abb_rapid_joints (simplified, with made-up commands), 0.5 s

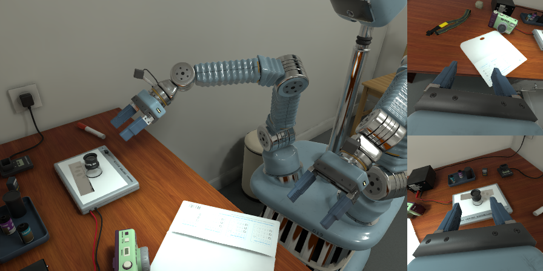R joints -64 43 -106 91 64 35 135, 636 -357 893, 85 -23 -48, -26 -97 0, 66. L joints -116 27 -117 113 34 29 142, 523 152 862, 80 -20 -57, -24 -97 0, 79. Torso joints 233. Camera 1021 325 1354, -61 -58 -54, -69 72 -1
T_ROB_R: MoveAbsJ [-64.2,42.5,-106.1,90.5,64.4,34.9,134.5], v10, fine, tool0;
T_ROB_R: g_MoveTo 66.3;
T_ROB_L: MoveAbsJ [-116.4,26.8,-116.7,112.7,34.5,28.8,142.3], v10, fine, tool0;
T_ROB_L: g_MoveTo 79.0;
Set_torso [232.7];

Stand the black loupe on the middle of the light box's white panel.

T_ROB_R: MoveAbsJ [-65.1,42.7,-107.4,90.5,63.7,35.8,135.3], v20, fine, tool0;
T_ROB_L: MoveAbsJ [-116.5,26.8,-116.8,112.7,34.5,28.7,142.2], v10, fine, tool0;
